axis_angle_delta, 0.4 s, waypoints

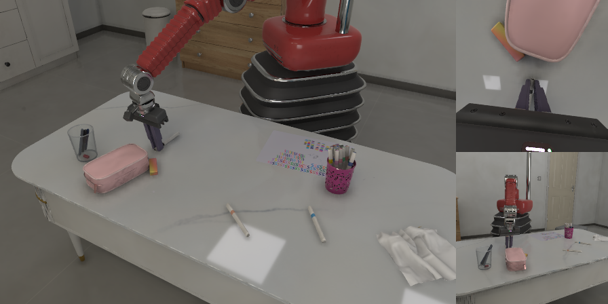R 673 278 15, -13 -11 -99, 66 -75 0, 11. Camera 730 1416 765, -22 -79 -57, -96 27 -1

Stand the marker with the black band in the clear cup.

position: 3.2 0.2 7.0; rotation: 0.99 0.08 0.09 21.4; gripper: 0.0
